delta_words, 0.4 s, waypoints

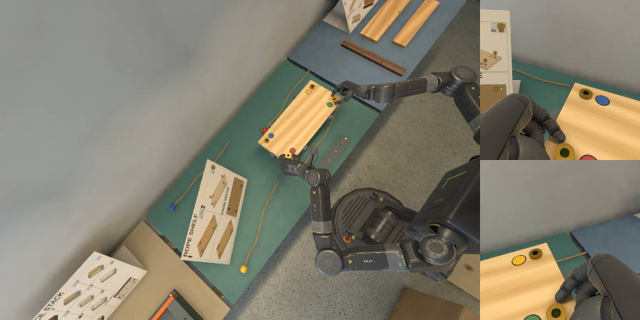R 308 1120 665, -63 76 -13, -21 0 98, 19, tips 16 23 124, 15 68 125, 7 45 62, -10 43 56, -22 42 51. L 73 1120 385, 2 76 64, 100 0 -3, 17, tips 15 -24 124, 16 -67 125, 6 -45 63, -10 -43 56, -22 -42 51. Base. Camera 2162, -12 94 32, 99 13 0

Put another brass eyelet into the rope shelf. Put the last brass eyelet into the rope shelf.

R right 4 up 10 near 15 tipnear 3 tipright 1 open 1t499500500i499502500m500499505r500498504l500498503 L right 16 up 10 near 1 tipright 4 open 1t500500500i500498500m500501506r501504503l501502505 B500499500
